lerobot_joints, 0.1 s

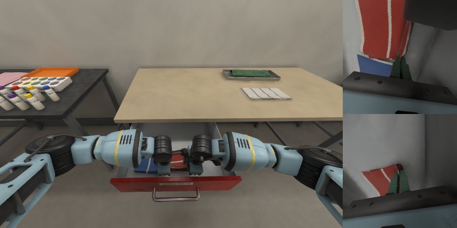R joints 91 32 -90 108 -120 78 168, 435 -87 719, 7 10 -99, -100 -1 -7, 5. L joints 96 19 -96 101 62 -79 -4, 434 24 717, 7 -4 -100, -100 0 -7, 3. Torso joints 381. Base. Head 0 43. Camera 206 0 1289, 73 0 -68, 0 -100 0
{"right_j1.pos": 90.6, "right_j2.pos": 31.5, "right_j3.pos": -89.5, "right_j4.pos": 108.4, "right_j5.pos": -120.2, "right_j6.pos": 77.8, "right_j7.pos": 167.8, "right_grip.pos": 4, "left_j1.pos": 96.0, "left_j2.pos": 18.8, "left_j3.pos": -96.3, "left_j4.pos": 101.1, "left_j5.pos": 61.9, "left_j6.pos": -78.7, "left_j7.pos": -4.2, "left_grip.pos": 3, "t1.pos": 381.2, "forward.pos": 0.0, "left.pos": 0.0, "turn_left.pos": 0.0, "pan.pos": 0.0, "tilt.pos": 43.1}

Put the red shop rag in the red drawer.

{"right_j1.pos": 90.6, "right_j2.pos": 31.6, "right_j3.pos": -89.5, "right_j4.pos": 108.4, "right_j5.pos": -120.2, "right_j6.pos": 77.8, "right_j7.pos": 167.8, "right_grip.pos": 16, "left_j1.pos": 96.0, "left_j2.pos": 18.8, "left_j3.pos": -96.3, "left_j4.pos": 101.0, "left_j5.pos": 61.9, "left_j6.pos": -78.7, "left_j7.pos": -4.2, "left_grip.pos": 17, "t1.pos": 381.2, "forward.pos": 0.0, "left.pos": 0.0, "turn_left.pos": 0.0, "pan.pos": 0.0, "tilt.pos": 43.2}
